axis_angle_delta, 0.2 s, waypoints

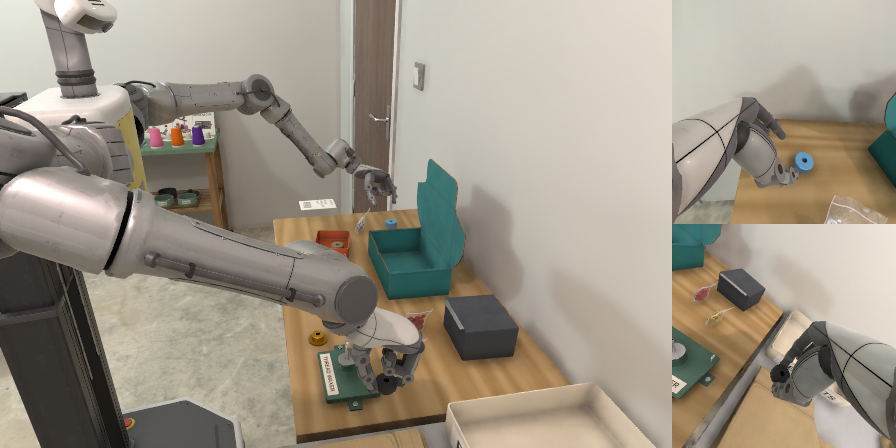R 474 -535 152, 0 1 -100, 100 -9 0, 14, tips 15 30 134, 17 72 135, 7 49 68, -11 46 60. L 825 296 70, 4 -66 -75, -100 -7 0, 32, tips 13 -17 134, 16 -85 136, 7 -47 80, -11 -44 71. Base. Camera 259 -990 636, 27 87 -42, 95 -30 -1

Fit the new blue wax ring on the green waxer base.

right position: 0.0 0.0 0.0; gripper: 0.0; thumb: -0.3 1.3 -0.4; index: 0.2 -1.3 -0.3; middle: 0.0 -0.1 0.1; ring: 0.0 -0.1 0.0
left position: 0.3 0.5 -1.0; rotation: 0.02 0.05 -1.00 1.5; gripper: 3.3; thumb: 0.0 0.0 0.0; index: 0.0 0.0 0.0; middle: 0.0 0.0 0.0; ring: 0.0 0.0 0.0
base: 0.0 0.0 0.0
